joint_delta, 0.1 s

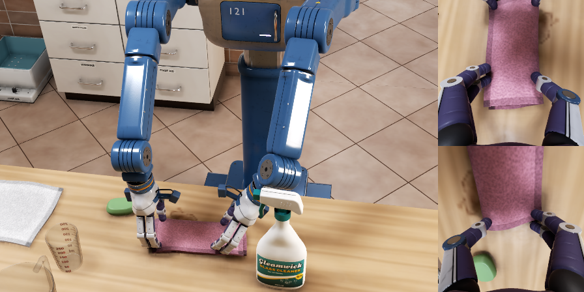R joints 108 -5 54 11 -53 -2, 678 -150 20, -1 12 -99, 100 1 -1, 66, tips 0 -42 146, 12 41 146, -12 41 146. L joints 108 -11 61 51 -46 -25, 670 7 25, 9 -54 -84, -100 -4 -7, 68, tips 0 43 145, 12 -42 147, -12 -42 146. Torso joints 778. Camera 1586 227 1113, -73 -17 -66, -19 98 -5

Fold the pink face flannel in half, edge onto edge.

R495500497499497502502t500498499i500500501m500500500 L503500500481503516499t500500500i500499500m500500500
